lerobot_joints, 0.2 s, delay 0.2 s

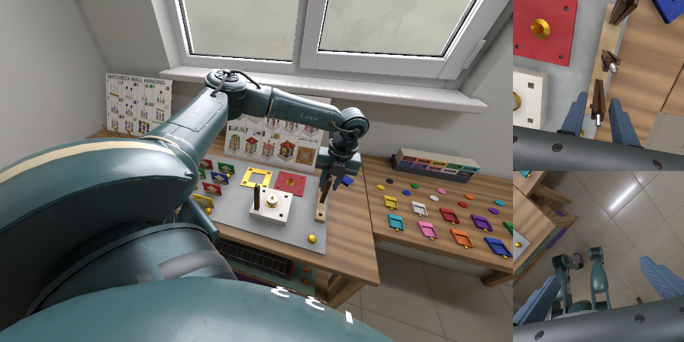R joints 144 48 -113 110 -51 97 -123, 361 -208 382, 0 0 -100, 0 -100 0, 110. L joints 95 39 -106 87 -86 78 77, 518 210 112, 0 0 -100, 50 -87 0, 31. Torso joints 332. Base. Head 48 42. Camera 85 63 527, 49 56 -67, 75 -66 0
{"right_j1.pos": 143.9, "right_j2.pos": 48.2, "right_j3.pos": -112.9, "right_j4.pos": 109.9, "right_j5.pos": -51.5, "right_j6.pos": 97.0, "right_j7.pos": -123.1, "right_grip.pos": 100, "left_j1.pos": 94.8, "left_j2.pos": 39.2, "left_j3.pos": -105.8, "left_j4.pos": 87.0, "left_j5.pos": -85.6, "left_j6.pos": 77.6, "left_j7.pos": 76.8, "left_grip.pos": 28, "t1.pos": 332.3, "forward.pos": 0.0, "left.pos": 0.0, "turn_left.pos": 0.0, "pan.pos": 48.4, "tilt.pos": 41.9}

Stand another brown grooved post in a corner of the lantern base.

{"right_j1.pos": 143.9, "right_j2.pos": 48.2, "right_j3.pos": -112.9, "right_j4.pos": 109.9, "right_j5.pos": -51.5, "right_j6.pos": 97.0, "right_j7.pos": -123.1, "right_grip.pos": 100, "left_j1.pos": 93.5, "left_j2.pos": 39.0, "left_j3.pos": -106.2, "left_j4.pos": 86.7, "left_j5.pos": -86.6, "left_j6.pos": 76.2, "left_j7.pos": 77.0, "left_grip.pos": 28, "t1.pos": 332.3, "forward.pos": 0.0, "left.pos": 0.0, "turn_left.pos": 0.0, "pan.pos": 48.4, "tilt.pos": 41.9}
